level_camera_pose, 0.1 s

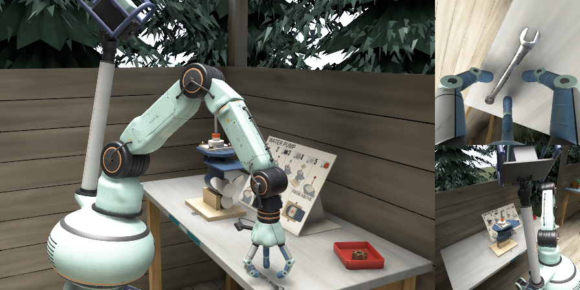R 133 572 1112, 0 100 0, 89 0 47, 55, tips 0 -35 137, 31 18 138, -31 18 138. Base. Camera 1313, 0 20 98, 100 0 0
R533643528500600500589500547055t500500500i500500500m500500500 B500500500

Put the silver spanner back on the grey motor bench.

R532638528500600500589500546059t500498502i502501501m498501501
